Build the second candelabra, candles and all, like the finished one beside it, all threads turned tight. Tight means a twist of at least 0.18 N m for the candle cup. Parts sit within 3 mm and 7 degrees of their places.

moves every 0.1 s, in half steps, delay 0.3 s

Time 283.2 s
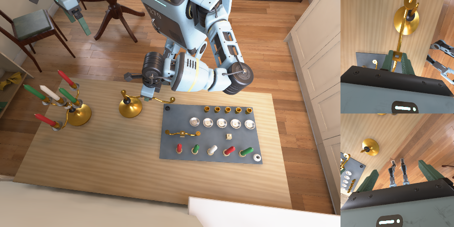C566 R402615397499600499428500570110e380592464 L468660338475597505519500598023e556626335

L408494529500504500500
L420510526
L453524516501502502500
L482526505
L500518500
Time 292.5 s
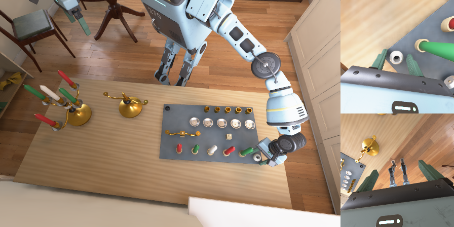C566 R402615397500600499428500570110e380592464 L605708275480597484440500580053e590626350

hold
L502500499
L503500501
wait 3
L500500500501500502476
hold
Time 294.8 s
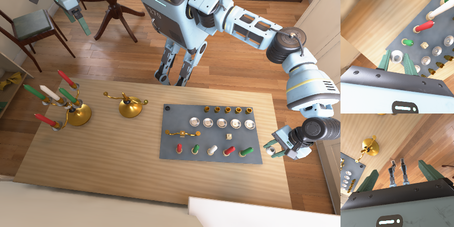C566 R402615398500600499428500570110e380592464 L598667279477597488452500588035e604609361

L401488543500512500500
L399498543501512502500
L401500543501510502500
L401500543501510502500
L399500543500510500500
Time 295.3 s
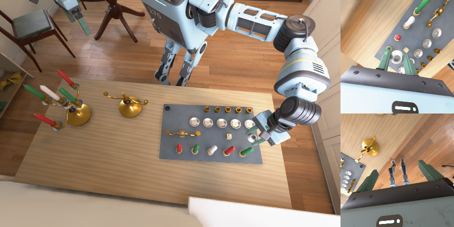C566 R402615398500600499428500570110e380592464 L576660289477597490461501592035e608604368

L399500543500512500500
L399500543501512502500e488516481
L401500543501510502500
L401498543498510501500
L403500542500510500500
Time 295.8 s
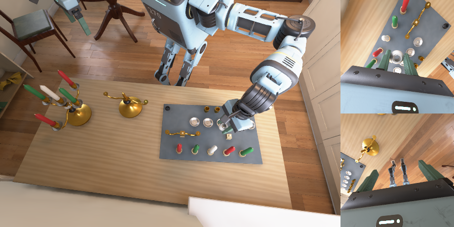C566 R402615398500600499428500570110e380592464 L549660301476597493471500596035e608604367

L401500543500510500500
L400500541500510500500
L401500543501510502500
L401500543501510502500
L401498543498510501500
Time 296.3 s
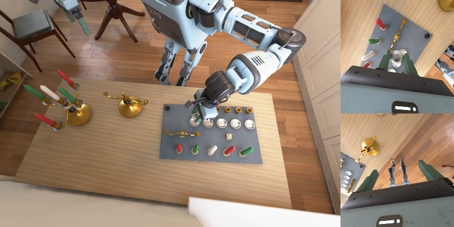C566 R402615398500600499428500570110e380592464 L519660314475597495481500598035e598611355

L399498543498510501500
L401498543501510502500
L401500543501510502500e415524458
L401500543500510500500
L399498543500512500500
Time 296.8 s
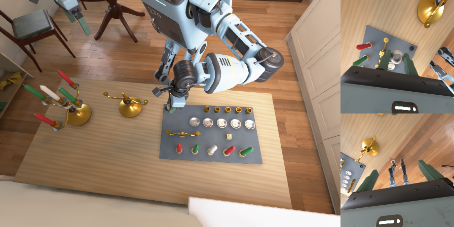C566 R402615398500600499428500570110e380592464 L492660326474597498491500600035e579620343

L401500543500510500500
L401500543500510500500
L401500544501510502500
L401498544501510502500e399504494
L401500544498510501500e395498500
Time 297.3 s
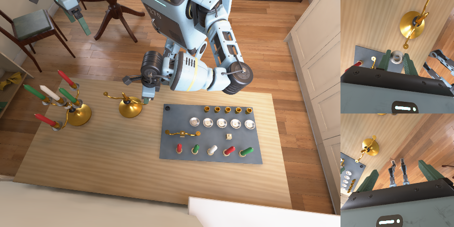C566 R402615398500600499428500570110e380592464 L464660338475597500501500600035e552625335

L403500542498510501500
L410504539501510502500
L432508530501508502500
L464520518500506500500
L487520505
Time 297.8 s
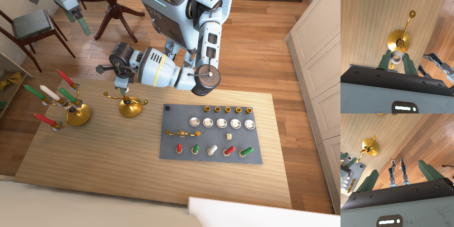C566 R402615398500600499428500570110e380592464 L438660349475597503510500599035e525627336

L498510501501502502500
L500502500
L500500500500500500500
hold
hold
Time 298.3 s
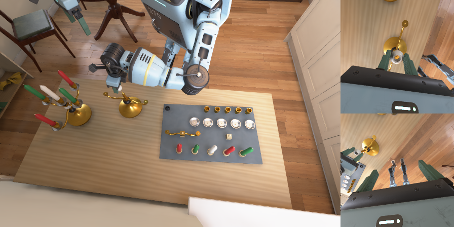C566 R402615397500600499428500570110e380592464 L433663352474597504513500599035e520628337

hold
L506510500
L513522499
L513530499
L508532499
L504530499
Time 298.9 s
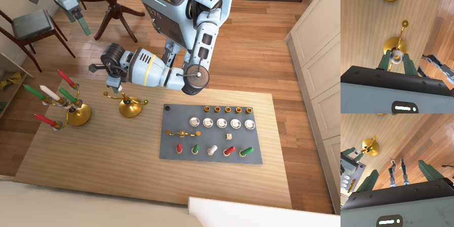C566 R402615398500600499428500570110e380592464 L434664352474597503513500599035e521629337

L500526500
L500522500
L500524500
L500536500
L498546501
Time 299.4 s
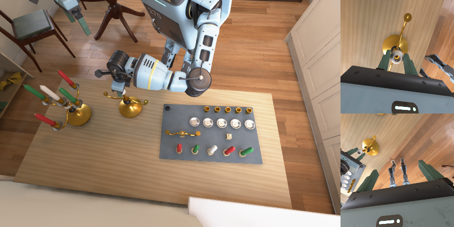C566 R402615398500600499428500570110e380592464 L436672352474597504513500599035e524633337

L498544501
L499532503
L500520500
L500514500e502498499
hold
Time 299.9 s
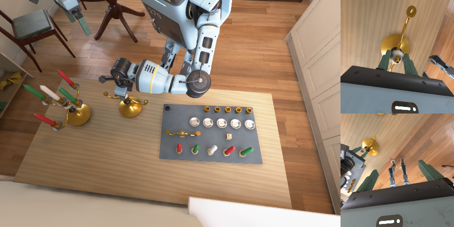C566 R402615397500600499428500570110e380592464 L436683352475597503513500599035e525638338

L500502500
hold
hold
L500502500500500500515
hold
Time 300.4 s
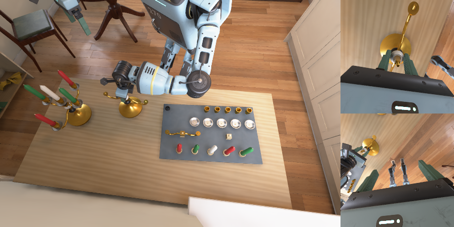C566 R402615398500600499428500570110e380592464 L436685352474597503513500599035e525638338

hold
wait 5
L498500501
hold
hold
hold
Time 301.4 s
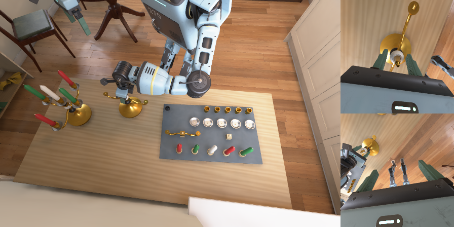C566 R402615398500600499428500570110e380592464 L436685352474597503513500599050e525638338

L500486500
L502472499
L512454493499500498500
L528446483500498494500
L554462468499498492500
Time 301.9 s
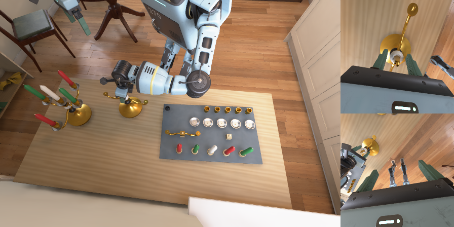C566 R402615398500600499428500570110e380592464 L436682352474597504513500599050e525637338

L581488454499498492500
L592502445500498494500
L592502445500498494492
L591504448499498492500e579482500
L591504448499498492500e578478502
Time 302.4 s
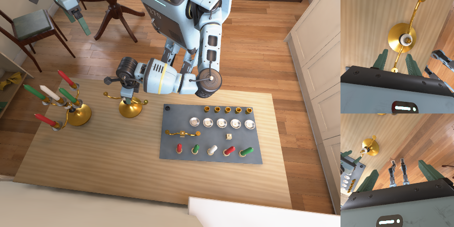C566 R402615398500600499428500570110e380592464 L449675344480598502512500599050e533632336

L591502446499498492500
L593504447501498491500
L592502445501498491500
L592502445499498492500
L591502446499498492500
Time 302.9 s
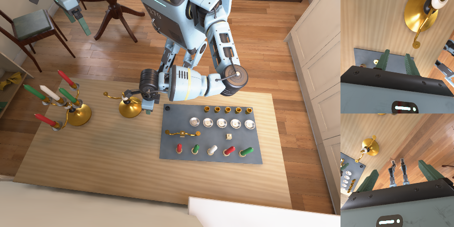C566 R402615398500600499428500570110e380593464 L474675329486599501510500600042e555628336

L591508448499498492500
L588522451499498492500
L579540455498498490500
L557560465500498489500
L537570479501498491500
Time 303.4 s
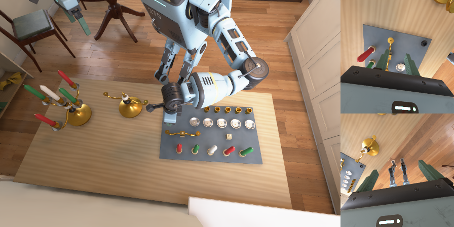C566 R402615398500600499428500570110e380592464 L499677314493600501508500600042e573624340

L515558490e498506501
L505538496499498496500
L500518500
hold
hold
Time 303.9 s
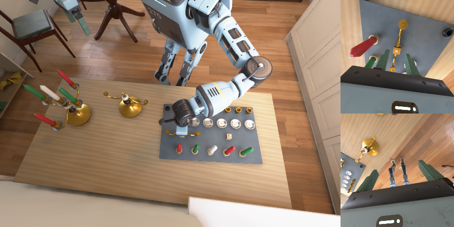C566 R402615397500600499428500570110e380592464 L510692307500600501507500600042e578625342

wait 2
L502506499
L506518500
L511534500500498500500
L511542502
L507536502
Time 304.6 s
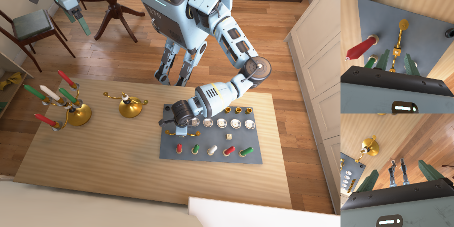C566 R402615398500600499428500570110e380592464 L511694307500600500506500600042e577626342

L502526499
L499516498
L500510500
hold
hold
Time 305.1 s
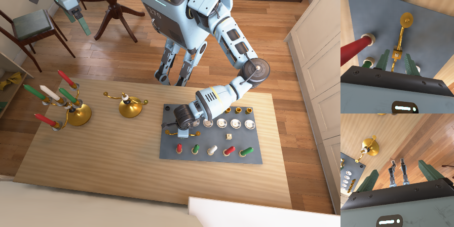C566 R402615398500600499428500570110e380592464 L513702307501600500505500600042e577628343

L500498500500500500468
hold
hold
hold
hold
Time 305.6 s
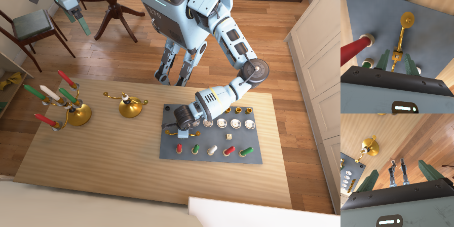C566 R402615398500600499428500570110e380592464 L513704307501600500505500600034e577628343

L500498500
L500496500
L500494500
L500492500
hold
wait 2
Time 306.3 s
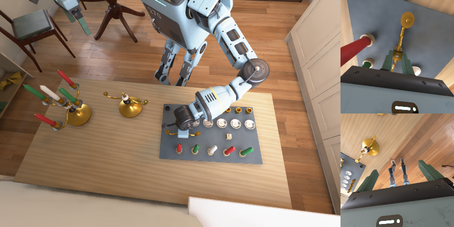C566 R402615397500600499428500570110e380592464 L513703307501600500505500600023e577628343

L500486500
L500472500
L500456500500506500500
L499448503500516500500
L495438504500526500500
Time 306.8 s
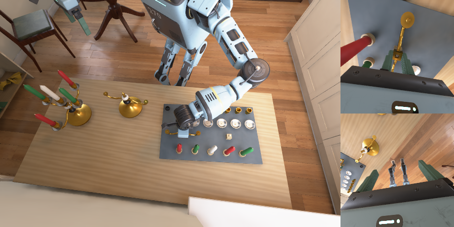C566 R402615397500600499428500570110e380592464 L513701307500600500505500600023e578627343

L490432506500532500500
L482430509500536500500
L477436513500536500500
L470444518502536499500
L465450520500536500500
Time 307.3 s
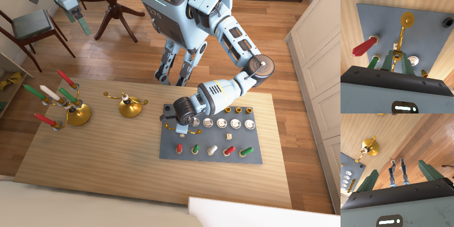C566 R402615397500600499428500570110e380592464 L512687308500600500522500597023e579624343

L456458525500538500500
L451466528499536498500e466492483
L444472532499536498500e454496481
L436476535500536500500
L432484539500536500500
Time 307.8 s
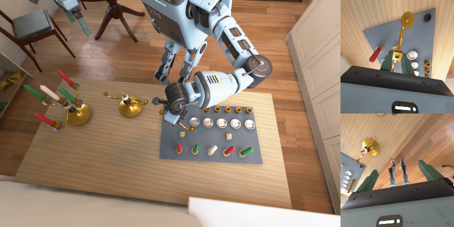C566 R402615398500600499428500570110e380592464 L501671314500600500558500582023e572622339

L428488541500536500500
L426490541500536500500
L427490543500536500500
L425492544501536502500
L425490544501536502500
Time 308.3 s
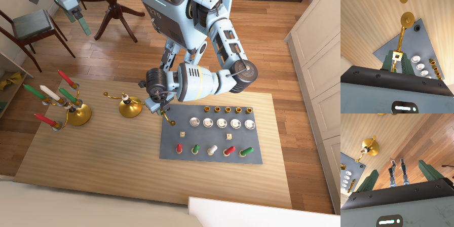C566 R402615397500600499428500570110e380592464 L486667323500600499580500560023e560623336

L427488543500536500500e425494495
L426488541500536500500e425492499
L424490542500536500500e422496504
L425490544500536500500e422496509
L427492545500536500500e423492511
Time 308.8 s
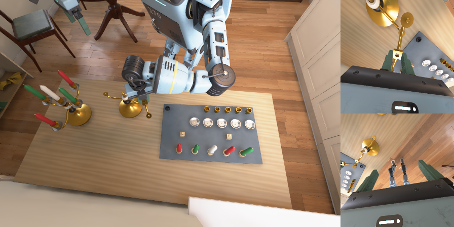C566 R402615397500600499428500570110e380592464 L465664335500600500596500530023e540624334

L427490543500536500500e425472512
L430490540500536500500e433472515
L437490537500532500500e436482518
L455494528500522500500
L472496517500514500500
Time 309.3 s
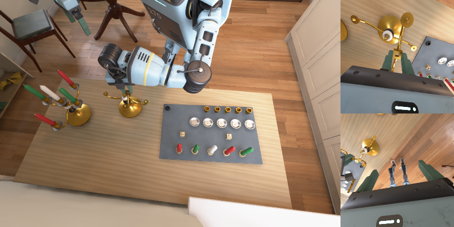C566 R402615397500600499428500570110e380592464 L443662348500600500600500492023e515620337

L487496505
hold
hold
hold
hold
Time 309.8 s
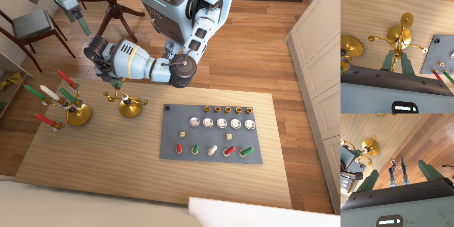C566 R402615398500600499428500570110e380592464 L434661353500600500597500477023e508619340

L506508498
L510518494
L512528493
L512532493
L507532495
L503528497
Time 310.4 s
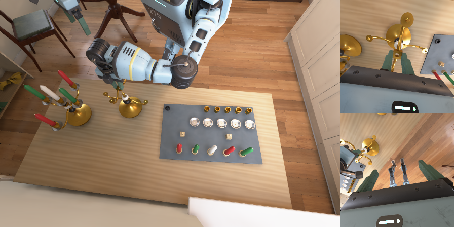C566 R402615398500600499428500570110e380592464 L436664352500600500597500477023e510621339

L500522500
L500520500
L500522500
L500522500
L500522500
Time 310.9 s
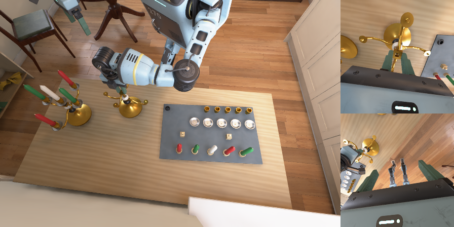C566 R402615398500600499428500570110e380592464 L437671351500600500597500477023e512624339

L500520500
L500516500
L500510500
hold
L500502500
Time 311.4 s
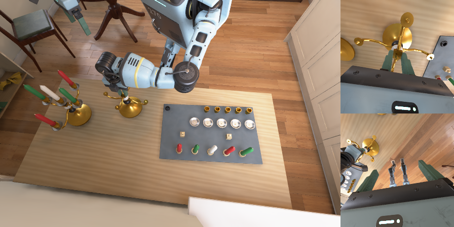C566 R402615398500600499428500570110e380592464 L437677351500600500597500477023e512627339

hold
hold
L500500500
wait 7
L500500500500500500512
hold
hold
hold
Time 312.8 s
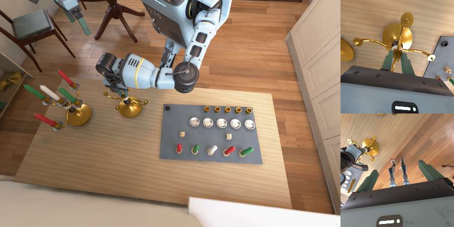C566 R402615398500600499428500570110e380592464 L437678351500600500597500477025e512628339

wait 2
L500488500
L502470499500502500500
L515444499500508500500
L532430499500512500500
L562444495500516500500
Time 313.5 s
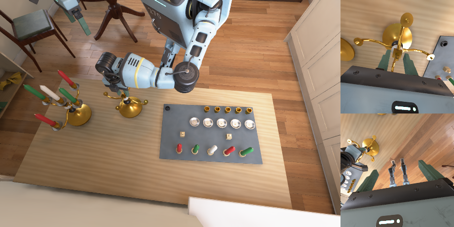C566 R402615397500600499428500570110e380592464 L437676351500600500597500477035e512627339

L591474493500518500511
L606500491500516500500
L609514492500514500500
L607526493499514498500e607502495
L605536494501514497500
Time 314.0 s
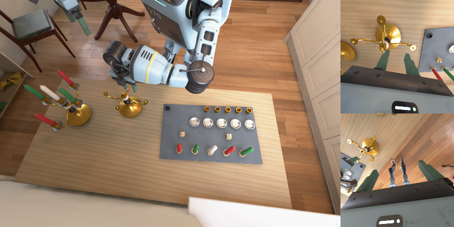C566 R402615398500600499428500570110e380592464 L456664350499600499593501463046e529622334

L596550493501516497500
L585564493500516500500
L569582495500516500500
L551594498501516497500
L529596497501516497500
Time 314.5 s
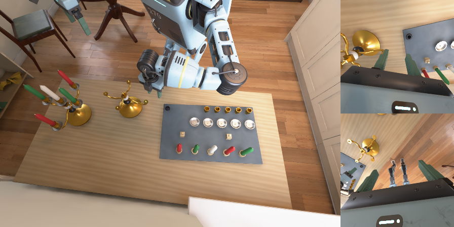C566 R402615398500600499428500570110e380593464 L482676348499600500587500450046e558625335

L515592499500514500500
L506568500498508501500
L502542499500504500500
L500520500
hold
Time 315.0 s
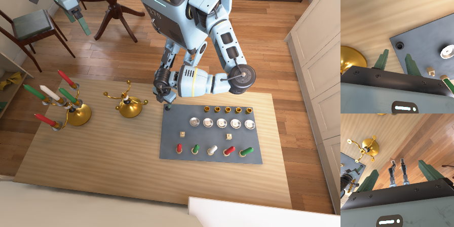C566 R402615398500600499428500570110e380593464 L491698348500600500580500440046e565631338

hold
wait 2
L504512500
L510524503e505500502
L511536502e505504502
L507540502e501510504
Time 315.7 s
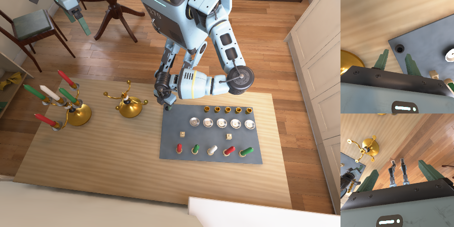C566 R402615398500600499428500570110e380593464 L491702348500600500579500439046e565633339

L503532503
L500516500
hold
hold
hold
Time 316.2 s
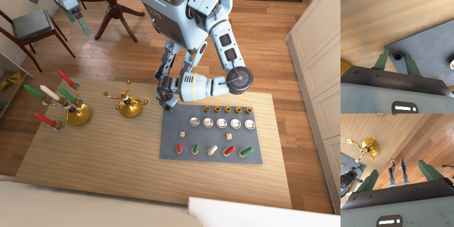C566 R402615398500600499428500570110e380592464 L493710348500600500580500439046e566635340

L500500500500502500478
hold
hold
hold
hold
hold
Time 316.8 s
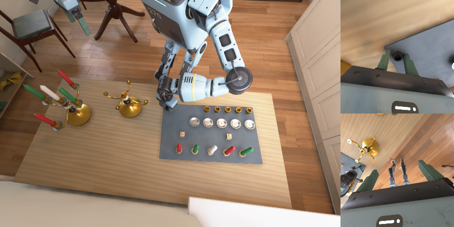C566 R402615398500600499428500570110e380592464 L493711348500600500579500439030e566635340

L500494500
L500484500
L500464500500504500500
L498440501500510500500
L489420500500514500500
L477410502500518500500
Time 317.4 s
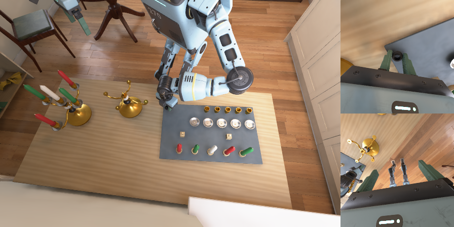C566 R402615398500600499428500570110e380592464 L493708348500600500579500438029e566634340

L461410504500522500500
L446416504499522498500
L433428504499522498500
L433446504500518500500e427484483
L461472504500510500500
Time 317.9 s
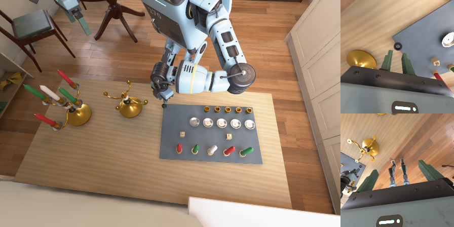C566 R402615398500600499428500570110e380592464 L485684349500600500566500425024e560628336

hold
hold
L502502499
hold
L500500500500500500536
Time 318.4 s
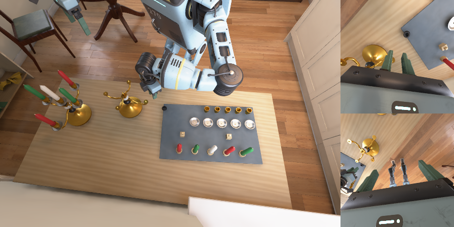C566 R402615398500600499428500570110e380593464 L476677350500600500559500419024e550625334

R500500500
hold
hold
hold
hold
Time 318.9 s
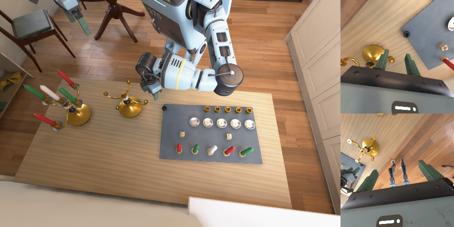C566 R402615398500600499428500570110e380593464 L476677350500600500559500419051e550625334

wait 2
L502504499502496499500
L506508500505492496500
L513516499508486493500
L519522499512480491500
L523528500513474491500
L525528499515472490486
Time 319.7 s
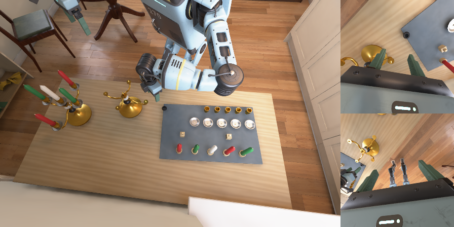C566 R402615398500600499428500570110e380593464 L476677350501600501562500421060e551626334

L525530499515470488500
L523530500515470488500
L522532500517472487500
L519530499517472489500
L516532502515472490500
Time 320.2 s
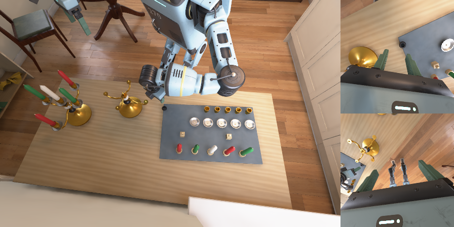C566 R402615398500600499428500570110e380593464 L483685349510598516580502441046e554629336

L514532503515472490500
L510532503518472491500
L507532502519470495500
L504532505518472495500
L502530506514476497500
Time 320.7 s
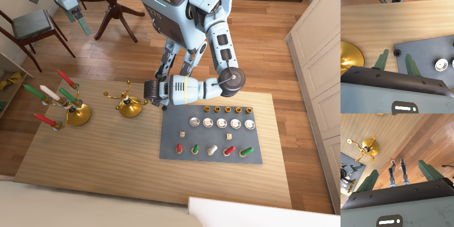C566 R402615398500600499428500570110e380593464 L488694350513593534594500465046e556633337

L499520503510484498500
L500512500508490499500
L499506503e499496498
hold
hold
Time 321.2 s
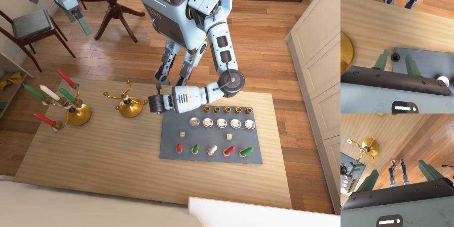C566 R402615398500600499428500570110e380593464 L488701350507587549599500485046e557637338

hold
hold
L499512498
L499524496
L499532498
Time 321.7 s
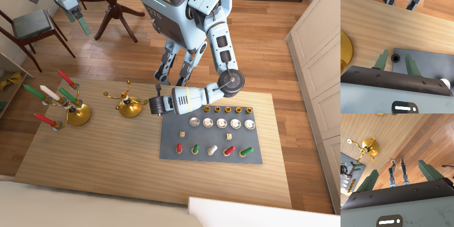C566 R402615398500600499428500570110e380593463 L488701350507586550599500487046e557636338

L499532498
L500524500
L500512500
hold
hold
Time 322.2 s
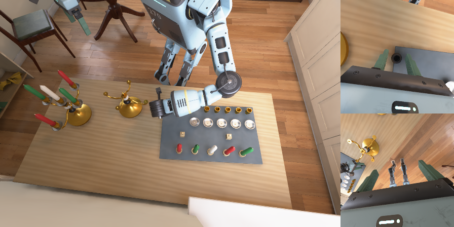C566 R402615397500600499428500570110e380593463 L488709350507586550599500486046e556639338

hold
L500502500
L500504500500500500478
L500504500
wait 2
L498500501
